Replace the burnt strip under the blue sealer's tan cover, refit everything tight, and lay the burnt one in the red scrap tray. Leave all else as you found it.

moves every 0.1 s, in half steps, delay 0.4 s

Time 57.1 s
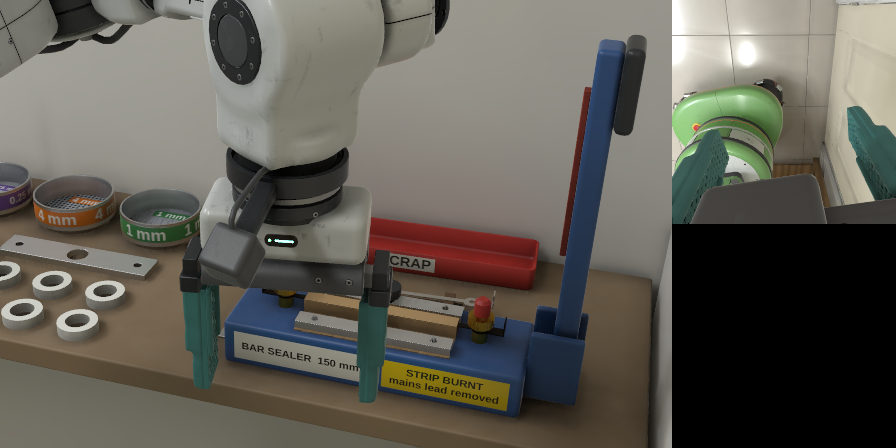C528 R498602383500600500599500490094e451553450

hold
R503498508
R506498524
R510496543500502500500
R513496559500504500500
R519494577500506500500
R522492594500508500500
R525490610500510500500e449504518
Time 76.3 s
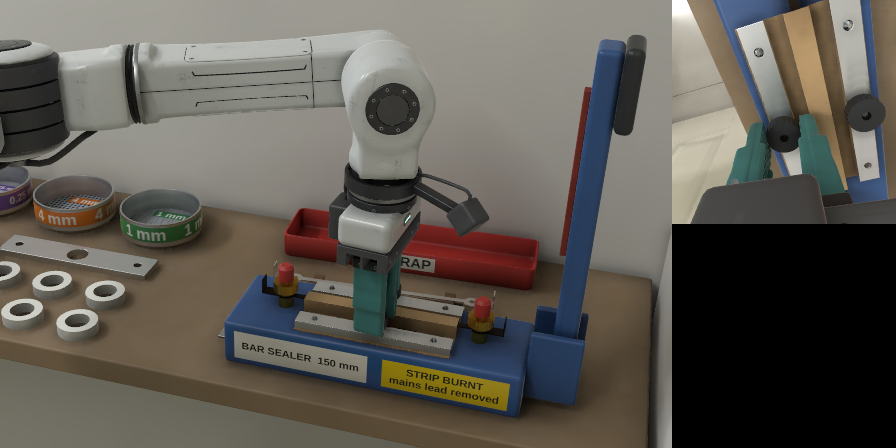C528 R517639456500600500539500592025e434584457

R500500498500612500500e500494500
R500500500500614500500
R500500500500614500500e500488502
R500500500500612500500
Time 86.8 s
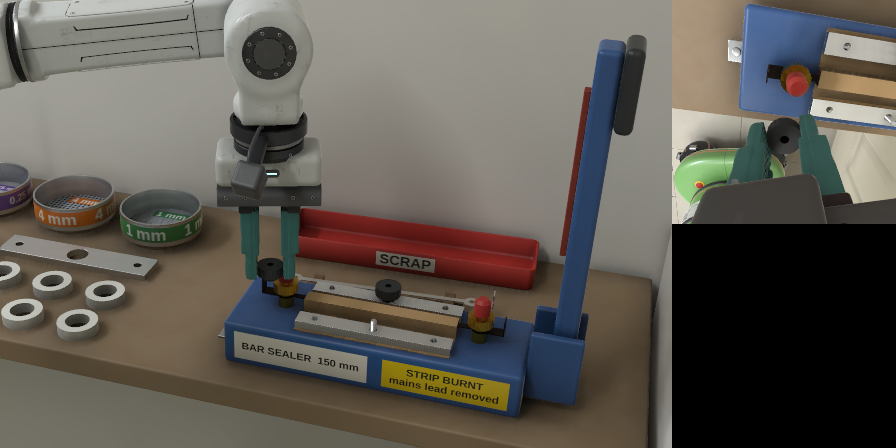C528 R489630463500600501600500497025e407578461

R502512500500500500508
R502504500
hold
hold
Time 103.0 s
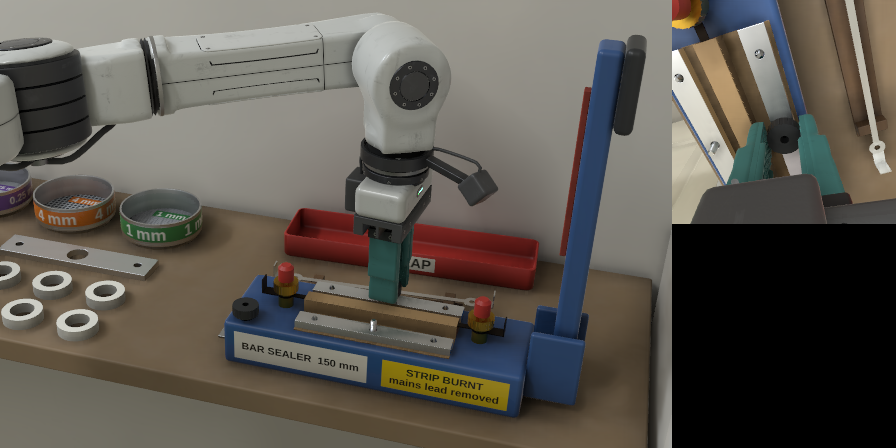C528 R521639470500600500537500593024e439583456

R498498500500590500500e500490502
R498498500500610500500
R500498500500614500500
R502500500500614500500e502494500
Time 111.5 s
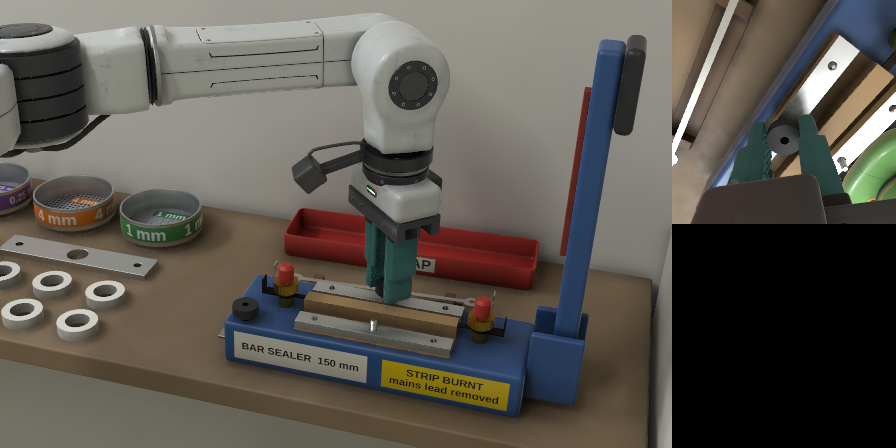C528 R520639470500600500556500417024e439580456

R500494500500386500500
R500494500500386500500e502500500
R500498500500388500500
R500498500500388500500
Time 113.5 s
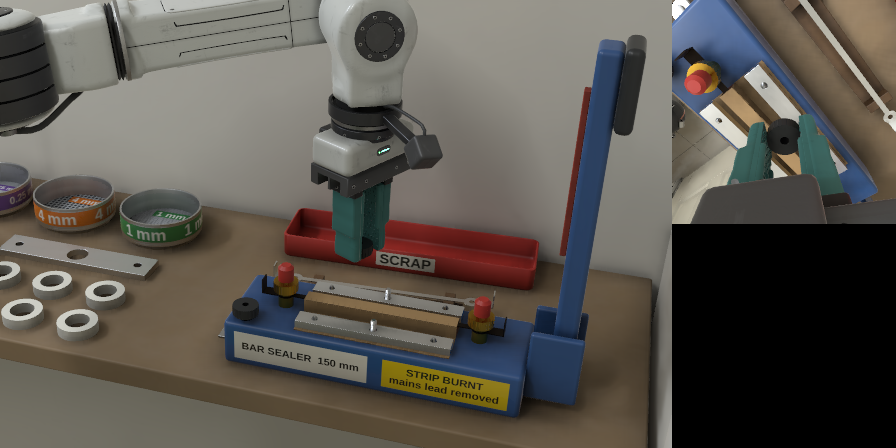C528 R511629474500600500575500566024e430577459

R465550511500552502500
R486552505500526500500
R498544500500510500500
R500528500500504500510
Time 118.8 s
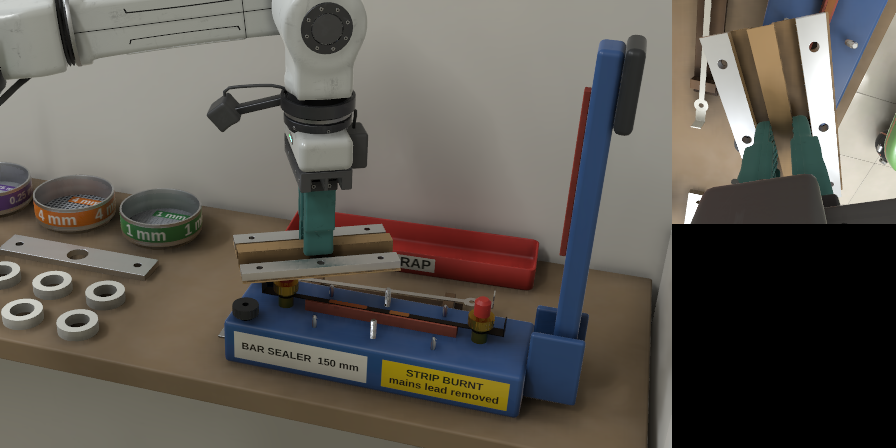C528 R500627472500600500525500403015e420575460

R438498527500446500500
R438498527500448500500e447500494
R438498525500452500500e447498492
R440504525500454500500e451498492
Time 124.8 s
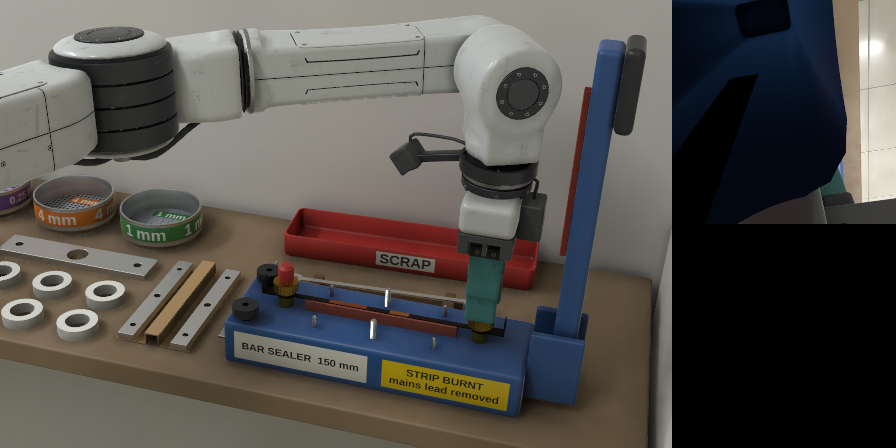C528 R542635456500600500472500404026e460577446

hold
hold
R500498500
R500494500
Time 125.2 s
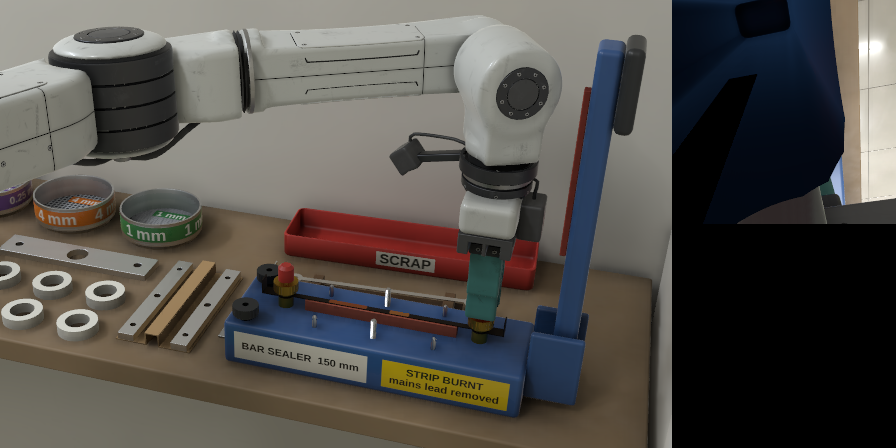C528 R542635456500600500472500404016e460577446

R500488500
R500484500
R500478500e500482500
R500472500
R500486500
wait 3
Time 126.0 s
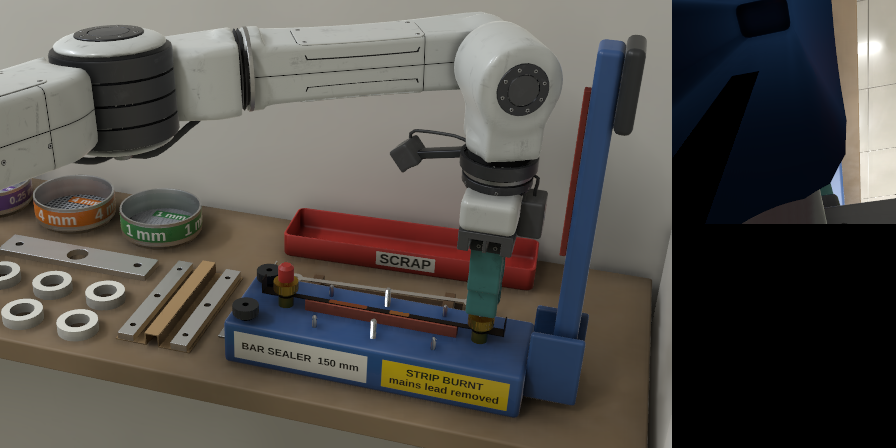C528 R542633456500600500472500404015e460576447

R484492497
R465486495
R439488491
R423500486
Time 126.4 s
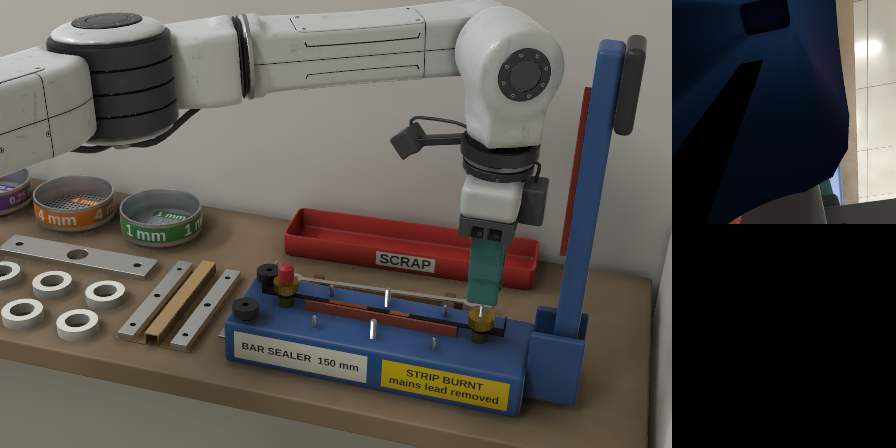C528 R542631456500600500472500404015e460574446

R425520488
R443540491e446520521
R469552495
R490552497
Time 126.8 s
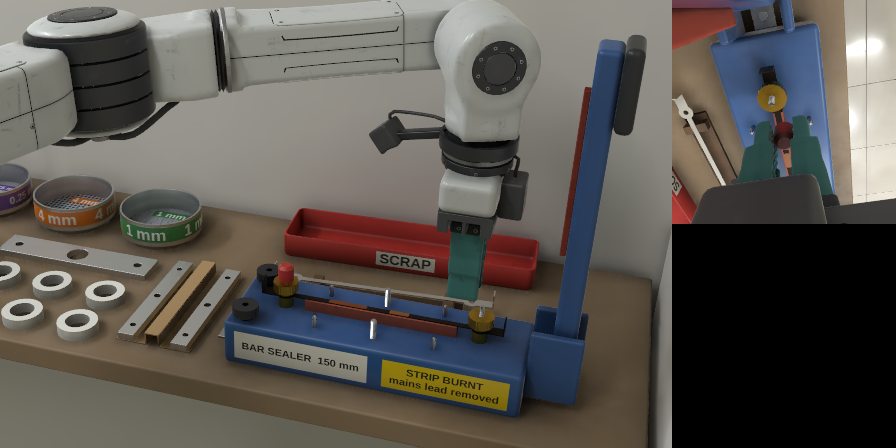C528 R535629455500600501472501404015e453574451

R498540498
R500528498500502500510
R500512500500500500508
hold
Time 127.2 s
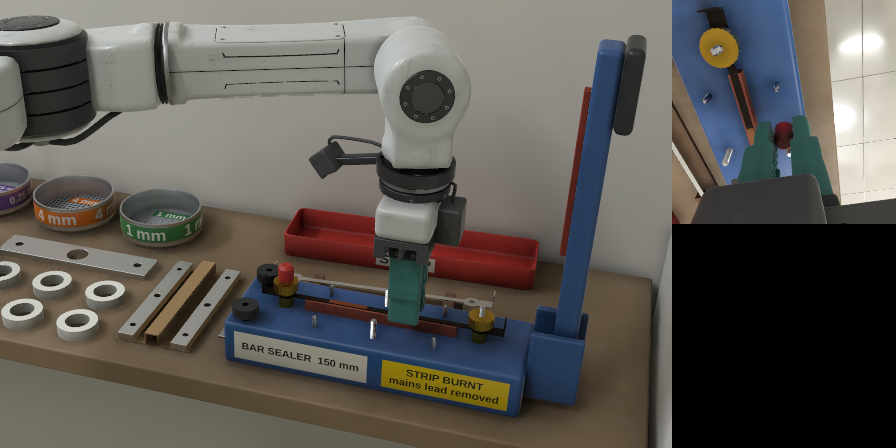C528 R523636454500600500472500404015e441579456

hold
hold
hold
hold
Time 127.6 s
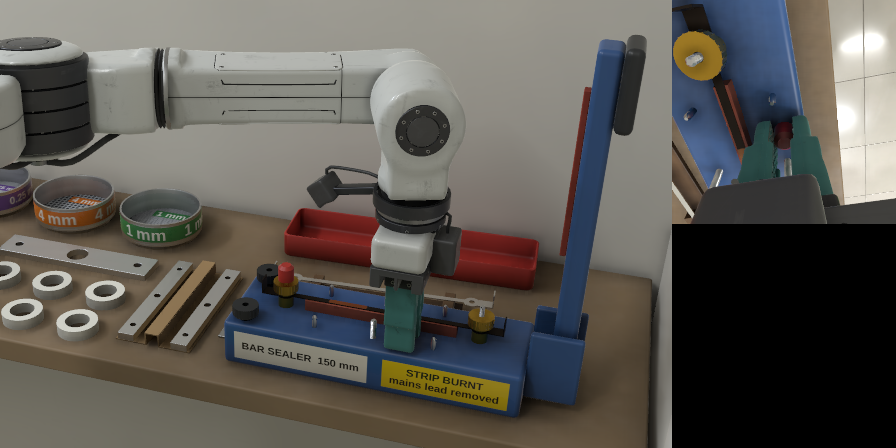C528 R523642453500600500472500404015e441583455

hold
R500482500
R502462500500504500500
R510446503500526500500
R525444506500550500510
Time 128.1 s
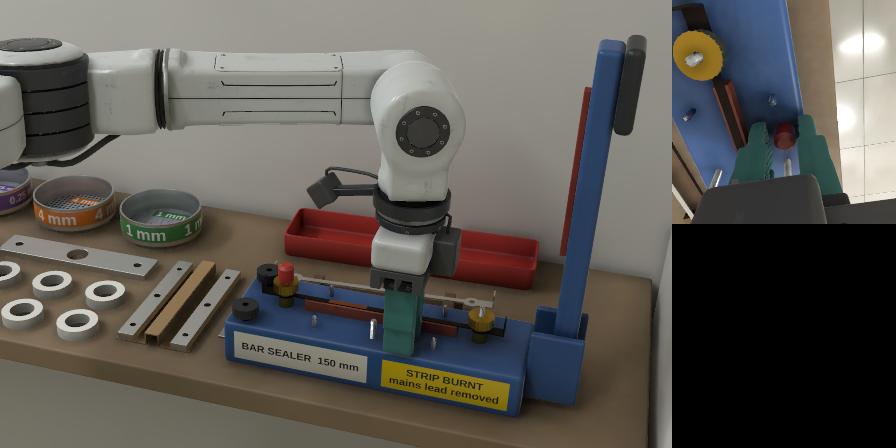C528 R523643453500600500472500404023e441583455

R547454512500570500500
R566474517500582500500e570476472
R570496518500578500500e572484468
R561512515500566500500e563492467
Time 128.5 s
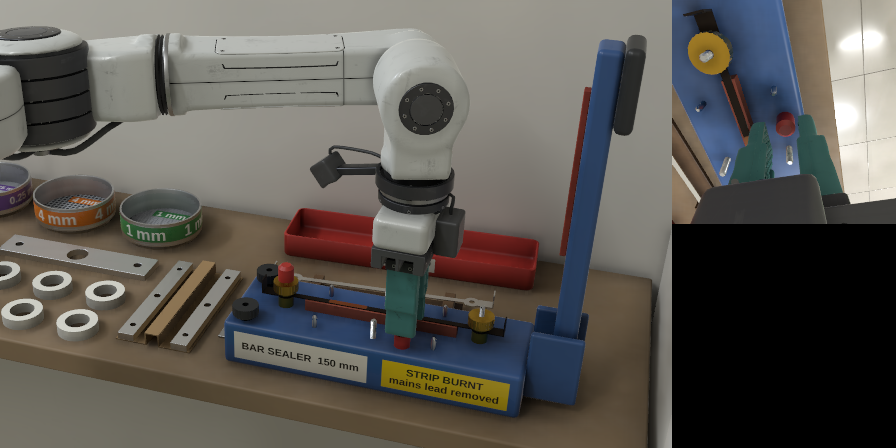C528 R524636454500600500465500406023e442579455

R539528509502542500500e540510477
R518534504502520498500
R504540502
R500532502500502500500
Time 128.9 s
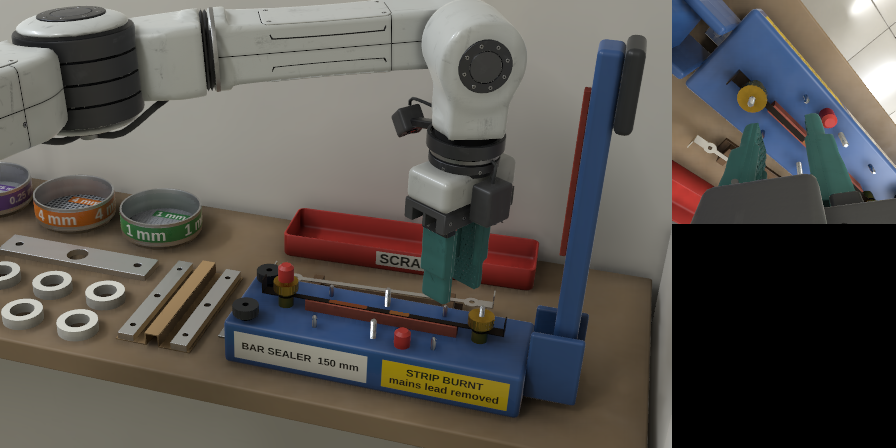C528 R536630457500600499422499438033e454574450

R500516500
R500506500
hold
hold
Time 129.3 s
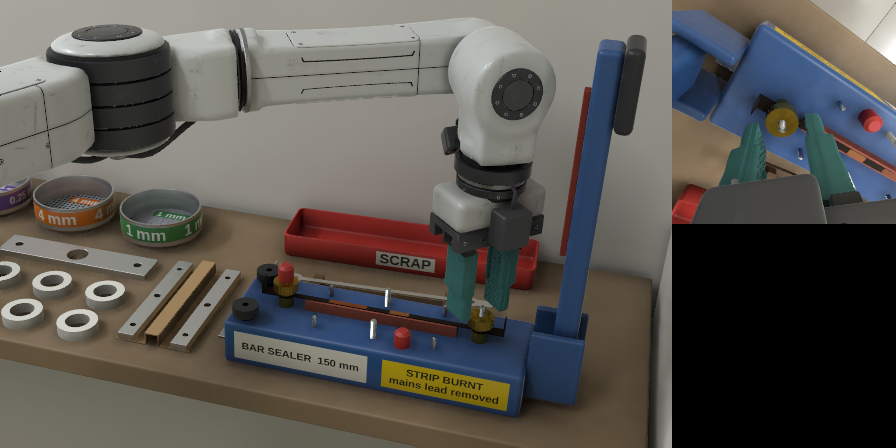C528 R541637458500600499411499455033e460577447

R500500500500500500480
hold
hold
R500498498
hold
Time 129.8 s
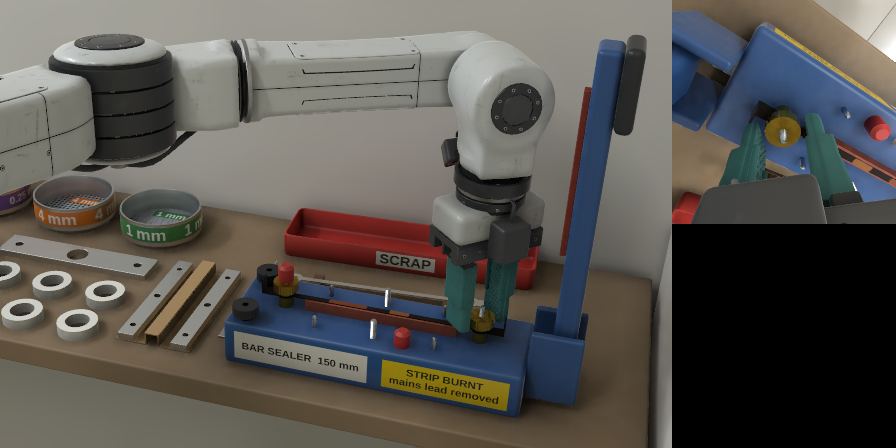C528 R541639458500600500411499455033e460579446

hold
R500498498500490500500
R498498498500474500500
R498498498500448500500
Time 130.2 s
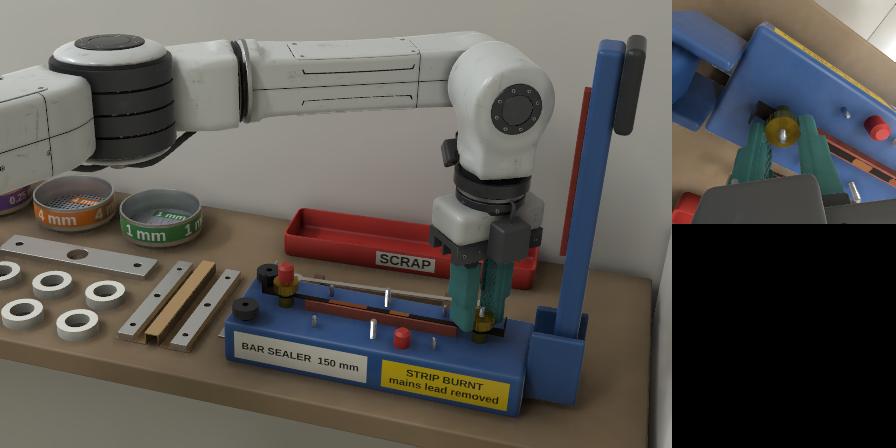C528 R541639458500600500411499455024e460579446

R496498496500418500500e494500502
R496498494500396500500
R498498494500390500500
R498498494500390500500e498502502
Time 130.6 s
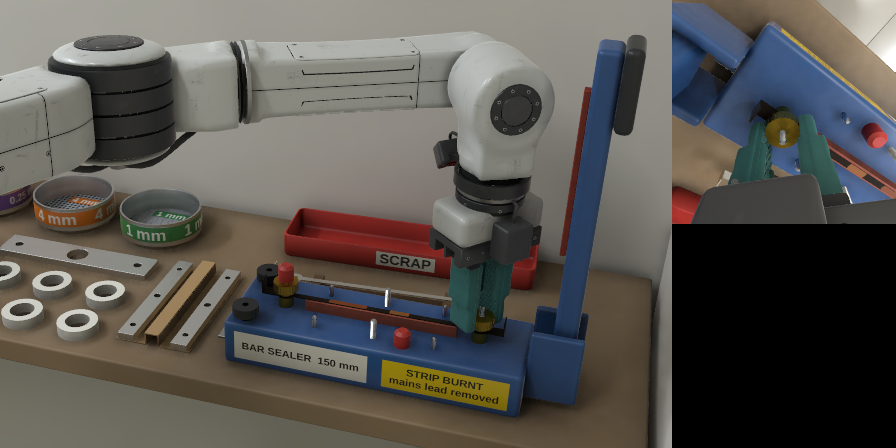C528 R541639458500600500417500444023e460579447

R499498494500390500500
R501498494500390500500e500500500
R501498494500390500500
R502498496500416500510
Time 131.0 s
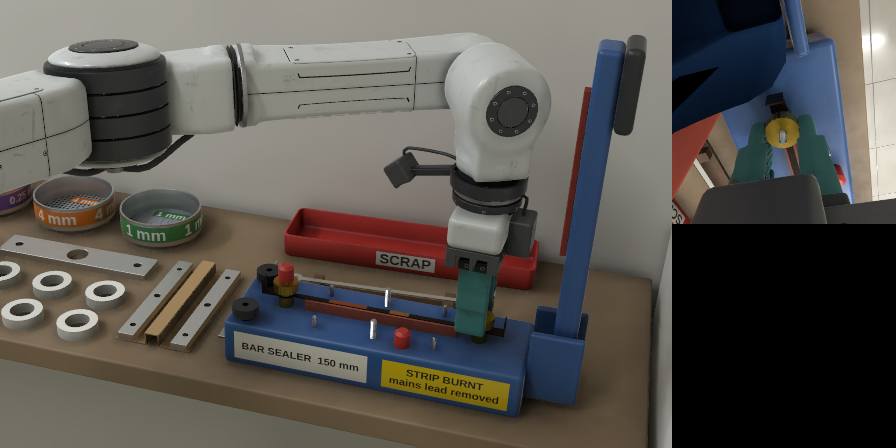C528 R541639457500600500476500403023e459580447

R502498498500460500507
R500498502500518500500
R498498504500572500500e498490502
R497500506500606500500
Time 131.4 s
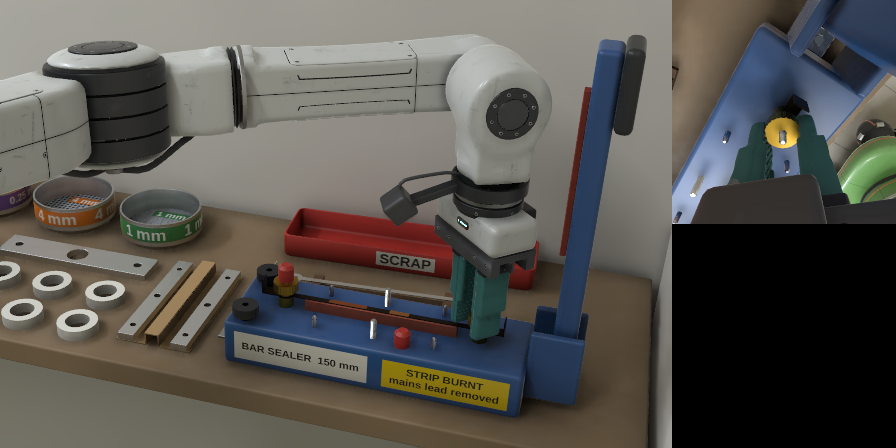C528 R541639455500600500552500415023e459580447

R499498506500618500500
R501500506500620500500
R502500506500620500500e504494498
R502500506500618500500
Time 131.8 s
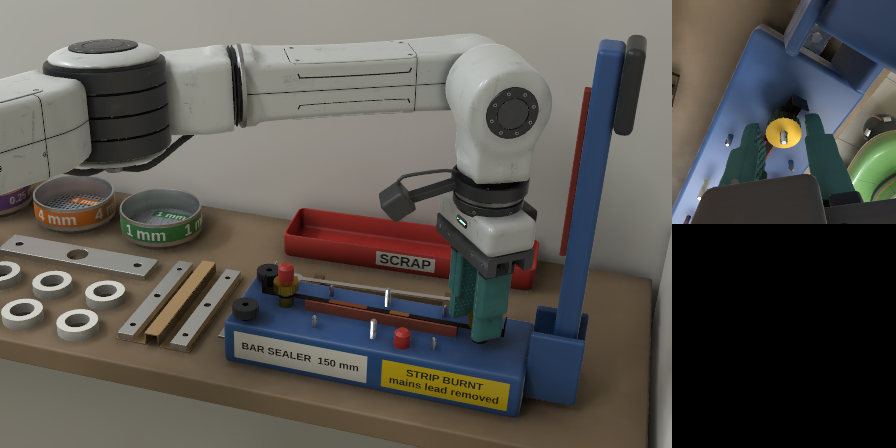C528 R541639456500600500530500405031e459580447

R504500506500618500500
R504500504500592500489
hold
R498498500500484500500e498492502
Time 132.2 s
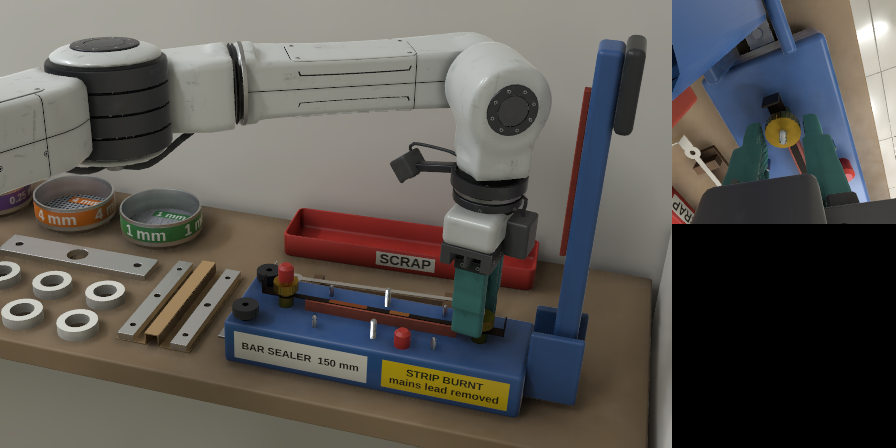C528 R541639457500600500446499416030e459579447

R496500496500428500500
R496500494500394500500
R497500492500382500500e492502503
R499500492500380500500e494498502
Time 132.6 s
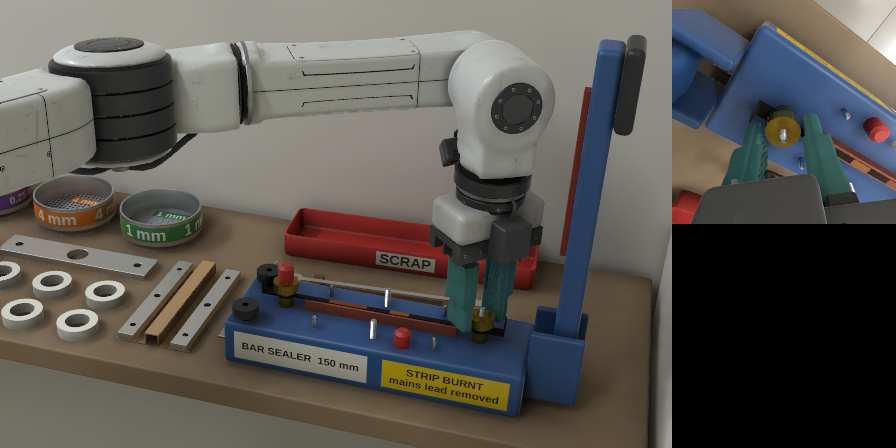C528 R541639458500600500412499452030e460579446

R499498492500380500500
R501498494500382500500
R503498494500382500500
R504498496502406500500
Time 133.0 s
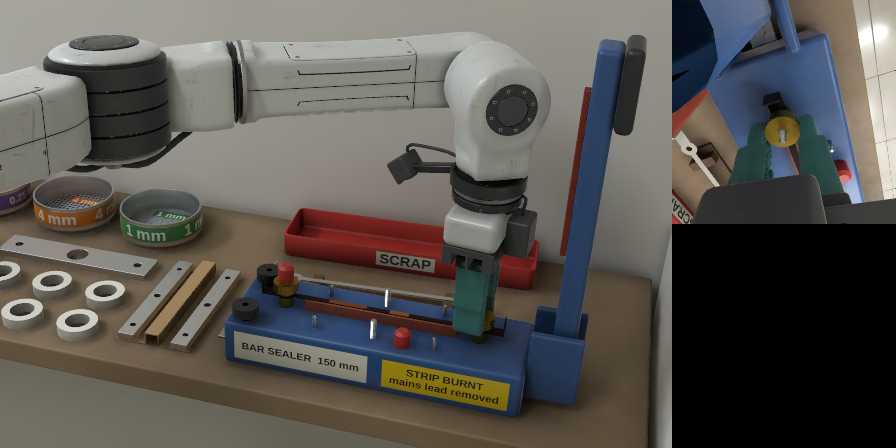C528 R540639457500600500469499405024e459579447

R504500498502452500500
hold
hold
R500500500500500500500
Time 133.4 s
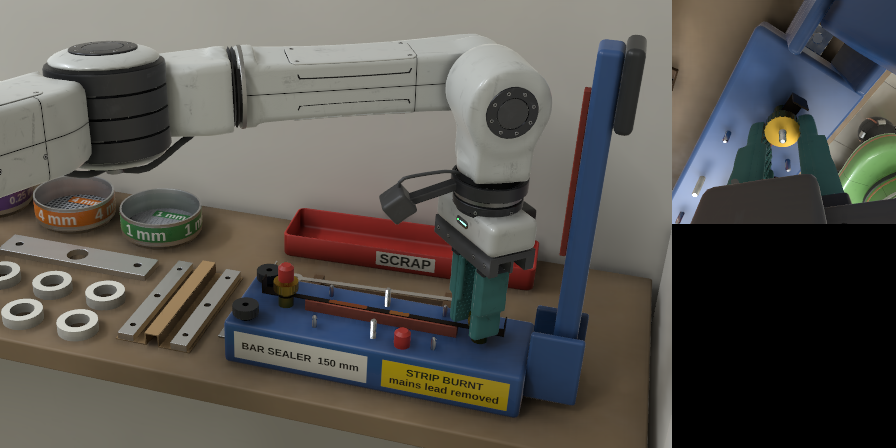C528 R541639455500600499551500414024e459580447

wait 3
R500500500500504500510
R500500502500514500506
R500500504500552500500
R499500506500594500500
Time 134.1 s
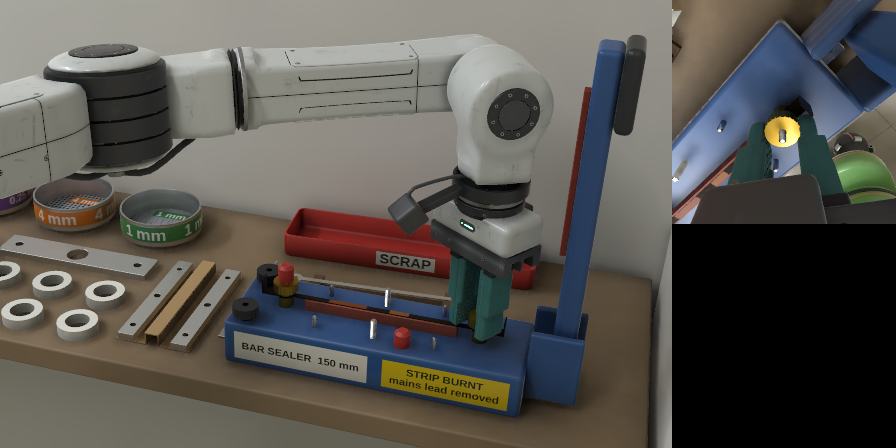C528 R541639455500600500562500421024e459581447

R499498506500614500500e498496500
R499498508500618498500
R501500508500618498500e500492502
R502502506500618500500e504490500
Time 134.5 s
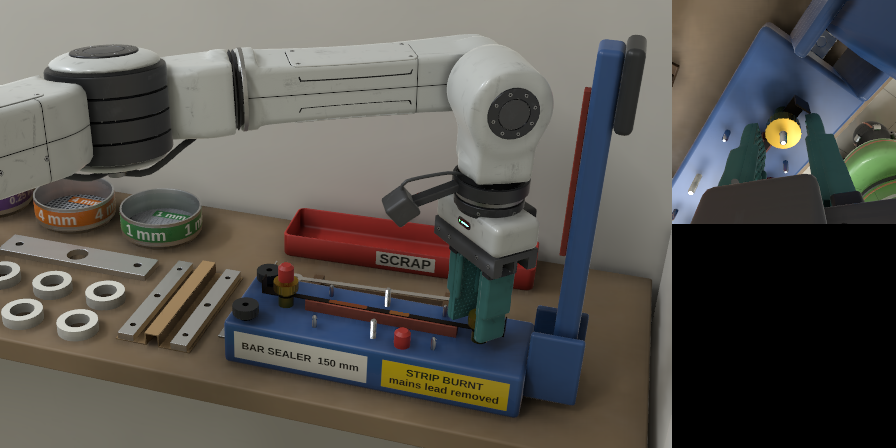C528 R541639456500600500539500408034e459581447

R504498504500620500500
R504498504500612500489
R502498504500568500500
R500498500500514500500
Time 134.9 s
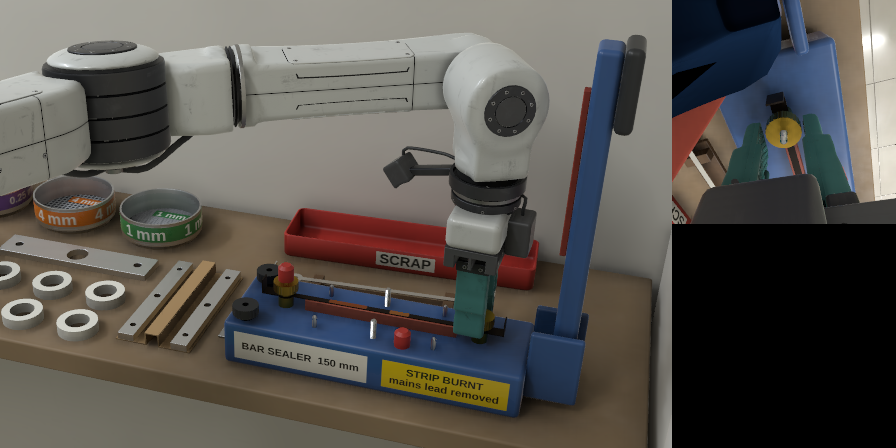C528 R541639457500600499456500410030e459580447

R498498498500454500500
R496498496500408500500e494500502
R496498494500386500500
R498498494500380500500
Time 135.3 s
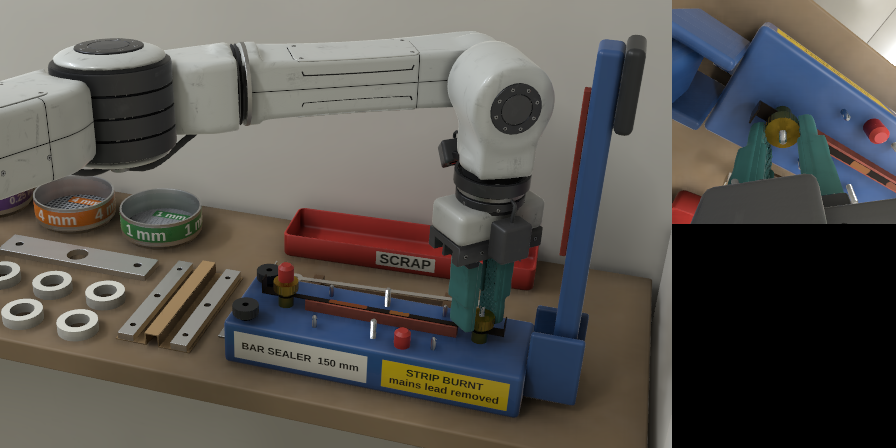C528 R541639458500600499412499453023e460580447

R499498492500380500500e498500502
R501498492500382500500e500494502
R501498494500382500500
R503498494500390500510
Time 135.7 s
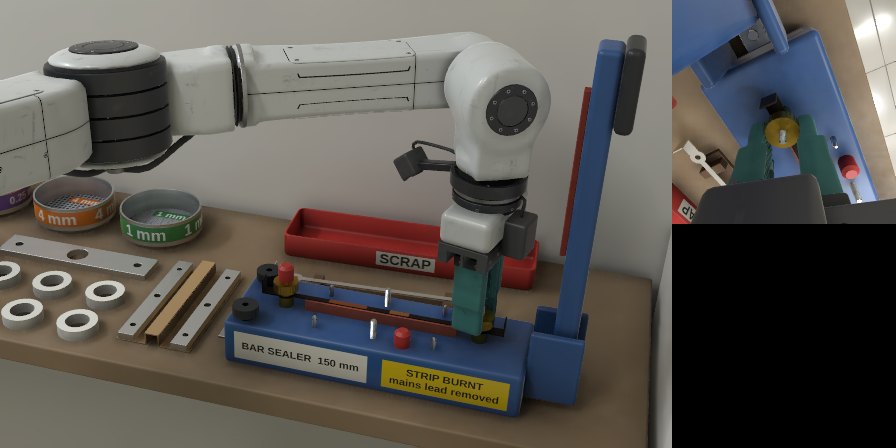C528 R541639457500600500459500409023e459580447

R502498496500432500507
R502498500500484500500
R500498502500546500500
R498500504500594500500e498496500
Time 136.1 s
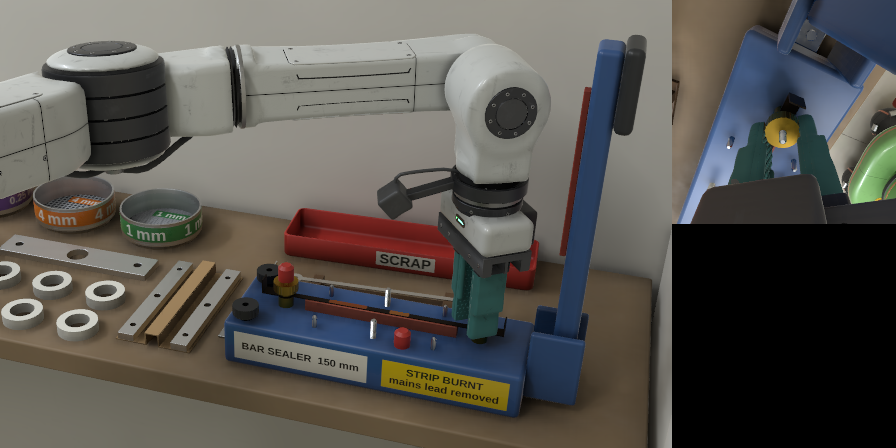C528 R541639455500600500543500410023e458581447

R497500506500614500500
R499500508500618500500
R501502506500618500500e502494500
R502500506500618500500
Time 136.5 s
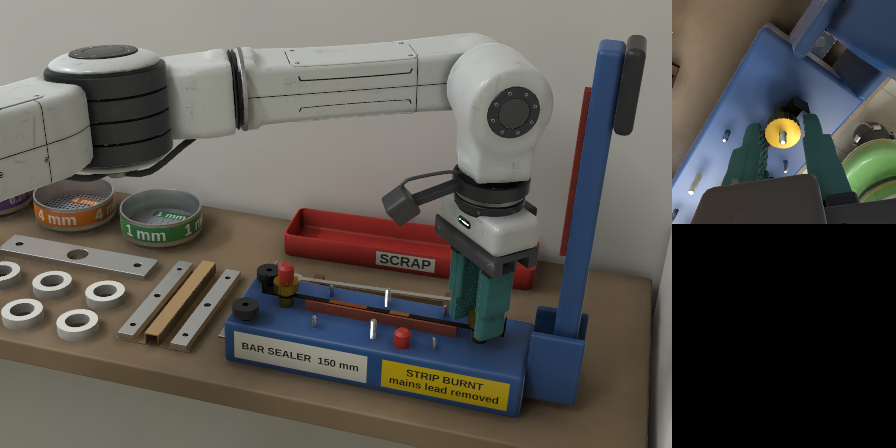C528 R541639455500600500539500408030e459581447

R504498506500618500500
R504500504500612500489
R502500502500570500500
R500498502500514500500e498496500
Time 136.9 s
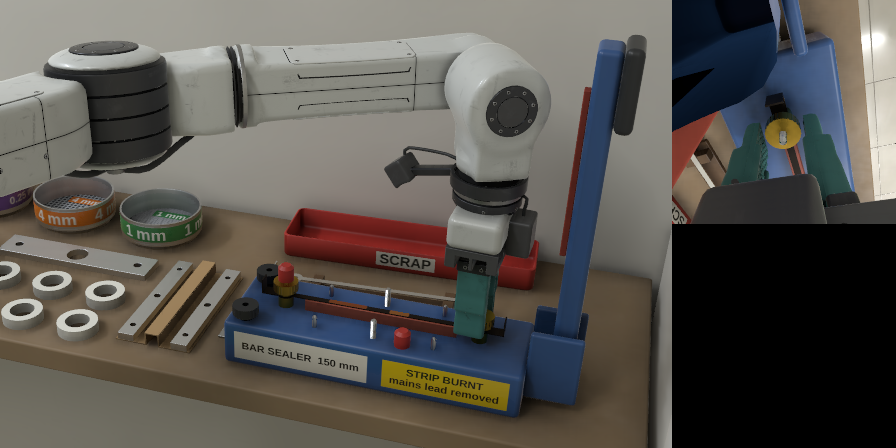C528 R541639457500600500456500410030e459580447

R498498498500452500500
R496498496500406500500e494496504
R496500494500386500500
R497500492500382500500
